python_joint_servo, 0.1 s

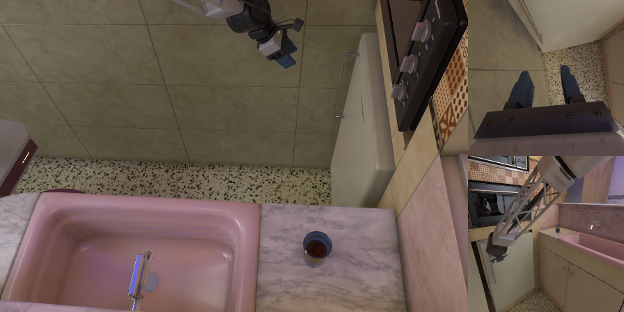R joints -32 27 28 78 -51 19 70, 943 512 115, 61 7 -79, 11 -99 0, 45. Camera 1078 -391 1011, -19 50 -84, 96 25 -7
arm.servo_j([-0.552, 0.466, 0.493, 1.353, -0.897, 0.339, 1.224])
arm.gripper.move(0.045)

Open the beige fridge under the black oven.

arm.servo_j([-0.552, 0.468, 0.492, 1.352, -0.895, 0.339, 1.222])
